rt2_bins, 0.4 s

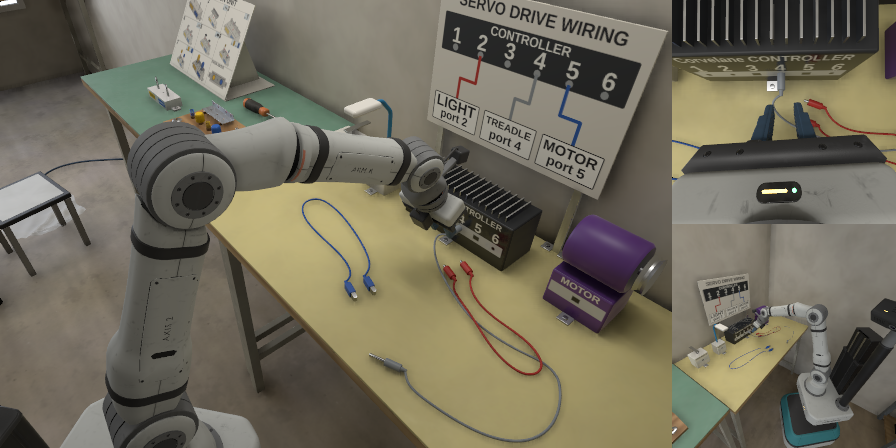R 499 -407 87, 41 -29 -86, -57 -82 0, 27. Base. Camera -245 -354 681, 76 17 -63, 20 -98 -1

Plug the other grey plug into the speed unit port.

0 91 136 128 129 129 184 182 128 128 128
